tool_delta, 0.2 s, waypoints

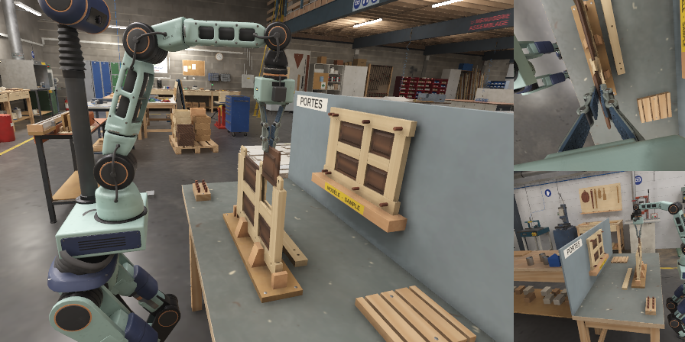R 42 173 816, -3 100 7, 95 0 30, 7. Base. Camera 564, 1 30 95, 100 -4 0

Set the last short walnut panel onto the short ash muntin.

R499500506500500500493 B500500500
